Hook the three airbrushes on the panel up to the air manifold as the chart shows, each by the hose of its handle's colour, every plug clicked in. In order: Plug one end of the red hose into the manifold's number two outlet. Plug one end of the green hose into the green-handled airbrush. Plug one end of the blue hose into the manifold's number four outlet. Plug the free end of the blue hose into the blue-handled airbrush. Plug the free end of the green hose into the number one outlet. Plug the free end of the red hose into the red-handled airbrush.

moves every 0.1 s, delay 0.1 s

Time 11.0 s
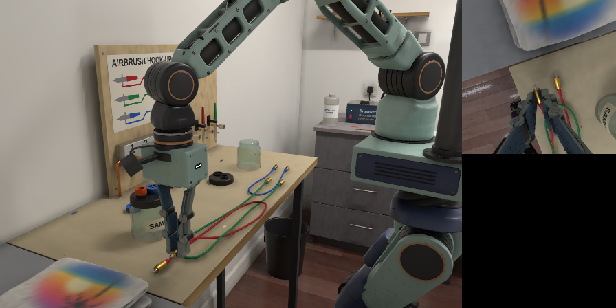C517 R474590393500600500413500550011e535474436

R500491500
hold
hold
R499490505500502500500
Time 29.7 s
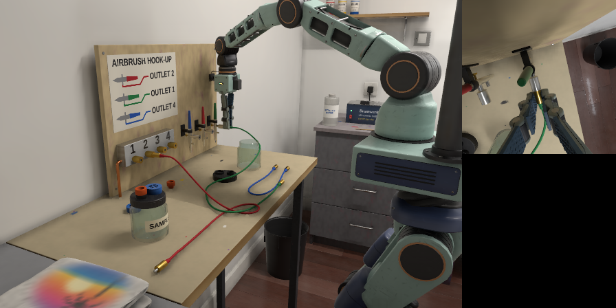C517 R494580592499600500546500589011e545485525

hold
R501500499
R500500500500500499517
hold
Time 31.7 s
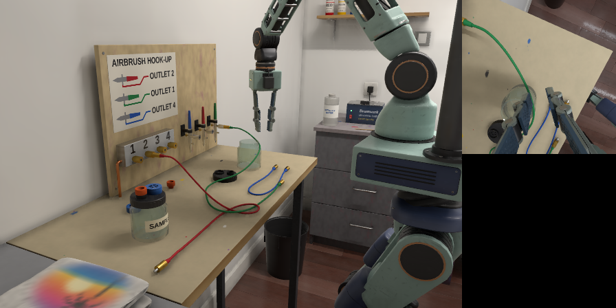C517 R527574556499600501599501513029e558451495

R531515463499529499500
R527521467499526499500
R524524472499522499500
R518520479499517499500
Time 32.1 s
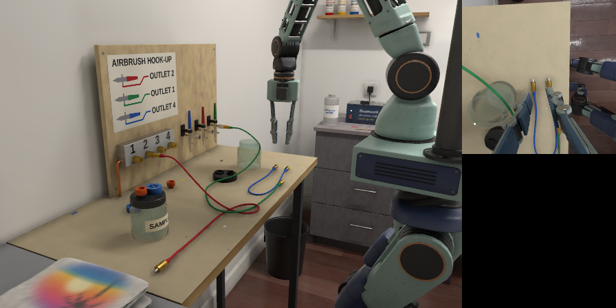C517 R539582541499600500596501472029e563446487

R512515485500512500500
R506508493500506500500
hold
hold
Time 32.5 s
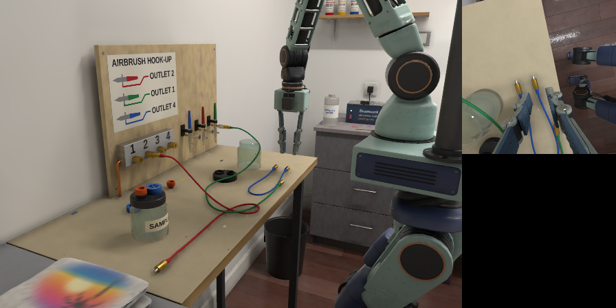C517 R544587535500600500591500458029e563446487

R500500500
R500502500
R499508502
R497516503
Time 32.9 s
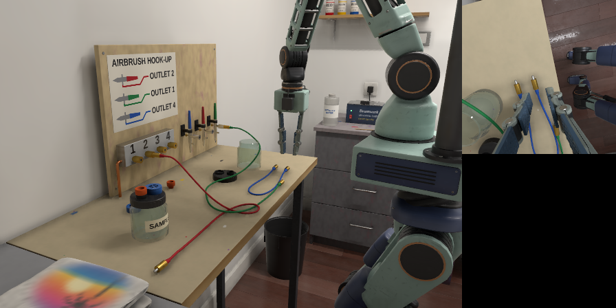C517 R544588535500600500591500458029e562446487

R496524504
R497527504
R499524503
R500517501
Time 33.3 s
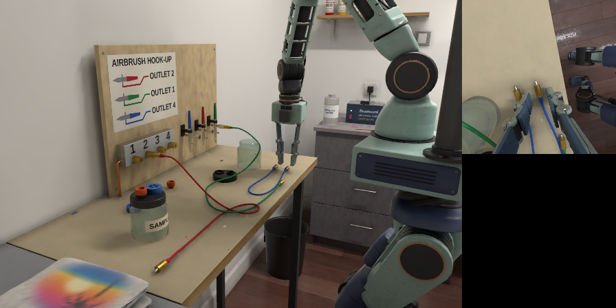C517 R542598537500600500591500458029e556452493

R500511500
R500507499
R500504500
hold
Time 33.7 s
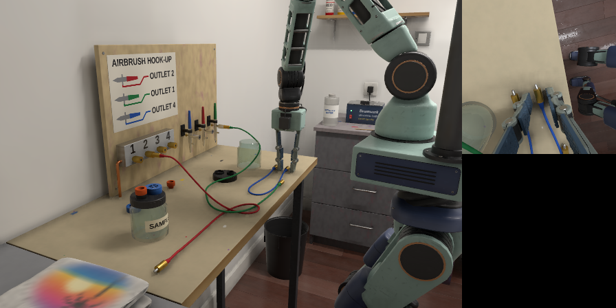C517 R542603537500600500591500458029e554455497

hold
R500500500500500500490
R500500500500500500490
R500500500500500500490
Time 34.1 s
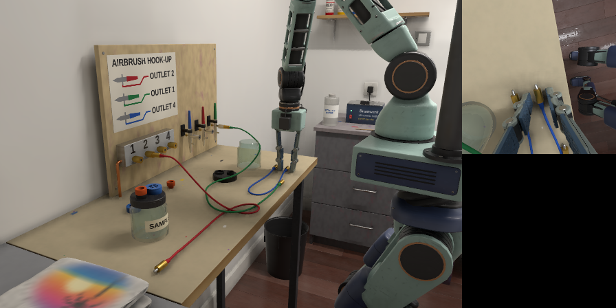C517 R542603537500600500591500458024e554455498

R500500500500500500481
hold
hold
hold
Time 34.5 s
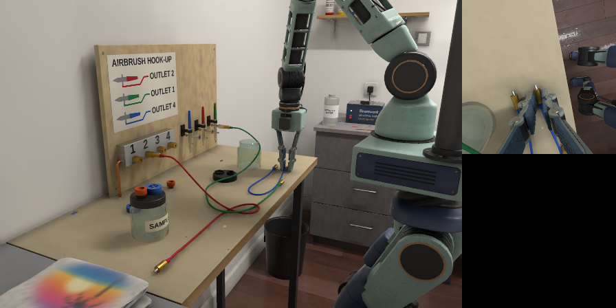C517 R542603537500600500591500458012e554455498

hold
R500499500
R500491500
R500482500
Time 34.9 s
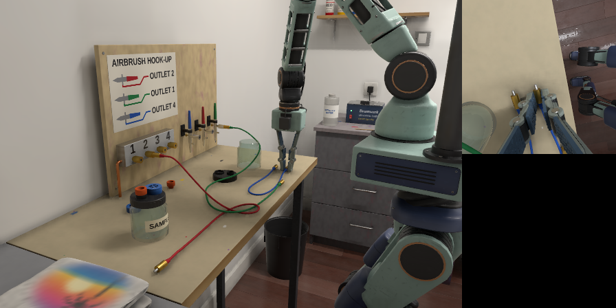C517 R542602537500600500591500458011e554455498

R500473500
R500469499
R500472499
R500480500
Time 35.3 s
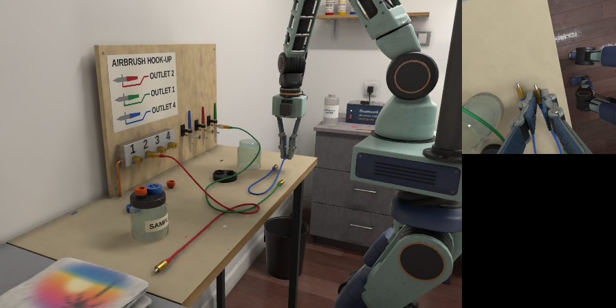C517 R542590537499600500591501458011e559449490

R499491501
hold
R500500500
hold
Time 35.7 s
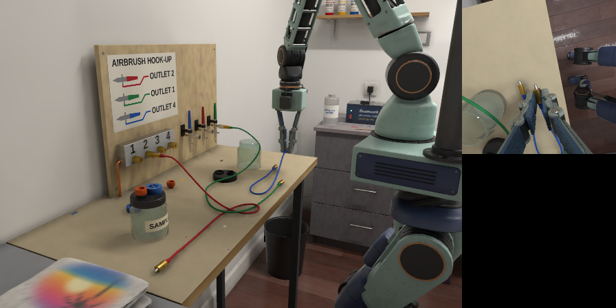C517 R542587537500600500591500458011e562447487

R499498500
R493492498500496500500
R485484495500490500500
R473477491500482500500
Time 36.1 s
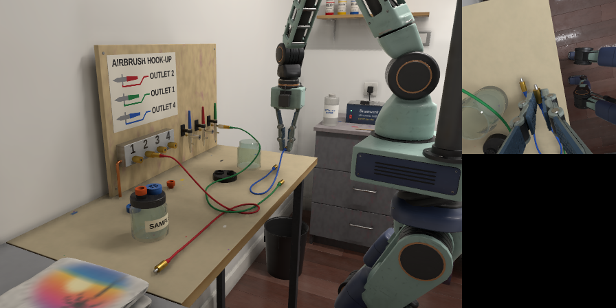C517 R540584536500600500592500462011e562446486

R463475487500476500500
R455481485500471499500
R451490484500468500500
R449498483499467500500
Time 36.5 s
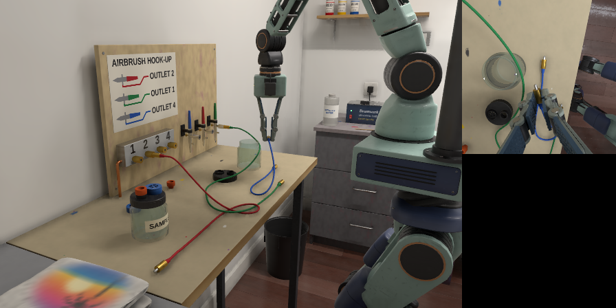C517 R524575531500600500600500498011e564444481

R448501483499467500500e478512497
R448502483500467501500e477513498
R449502483500467501500
R450502483500467501500
